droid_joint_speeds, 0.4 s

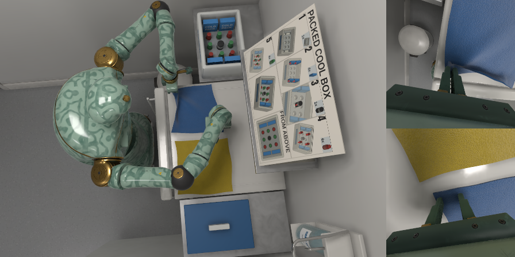R joints 127 11 -110 78 -97 94 -57, 594 -42 17, 1 0 -100, -100 1 -1, 34. L joints 113 48 -80 137 -118 111 55, 405 151 38, 7 -10 -99, 3 -99 10, 4. Torso joints 155. Base. Camera 470 -306 1277, 1 21 -98, 100 -5 0

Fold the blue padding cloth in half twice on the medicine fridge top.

[0.00, 0.00, 0.00, 0.00, 0.00, 0.00, 0.00, 0.69, 0.01, 0.01, 0.02, 0.04, 0.02, 0.01, 0.03, 0.74, 0.000, 0.000, 0.000, 0.000]
